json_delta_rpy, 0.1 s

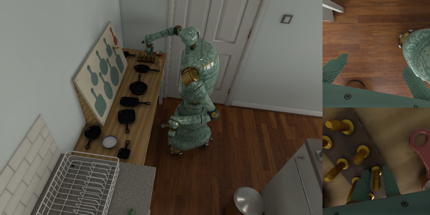R 509 -439 820, 0 0 -100, -30 -95 0, 25. L 159 457 696, 2 -1 -100, -24 -97 0, 110. Base. Camera 152 1544 2218, 7 -67 -73, -99 -14 4

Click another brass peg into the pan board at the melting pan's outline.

{"right": {"position": {"x": -0.3, "y": 0.1, "z": -0.1}, "grip": 0.00}}
